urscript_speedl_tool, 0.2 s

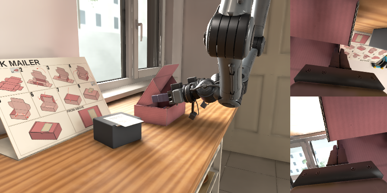R 138 187 1070, -87 23 44, -44 1 -90, 6. L 44 188 885, -86 23 45, -47 -1 -88, 6. Base. Camera 1034, 0 20 98, 100 0 0

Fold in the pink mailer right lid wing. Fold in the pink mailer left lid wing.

speedl(in_tool([0.005, -0.003, -0.004, -0.05, 0.02, -0.04]), a=5) # right
rq_move(254) # right
speedl(in_tool([0.003, 0.005, 0.003, 0.07, 0.00, 0.04]), a=5) # left
rq_move(254) # left
set_base([0.000, 0.000, 0.00])
